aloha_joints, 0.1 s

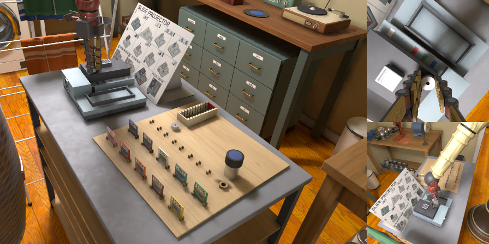R joints -46 42 32 68 -1 38 94, 494 484 129, 0 -1 -100, -73 -68 0, 25. Torso joints 396. Base. Camera 226 -590 671, 44 69 -58, 87 -48 10
[-0.811, 0.737, 0.562, 1.181, -0.015, 0.660, 1.639, 0.19, 0.396, 0.000, 0.000, 0.000]

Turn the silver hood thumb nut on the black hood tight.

[-0.814, 0.737, 0.563, 1.180, -0.016, 0.662, 2.067, 0.27, 0.396, 0.000, 0.000, 0.000]
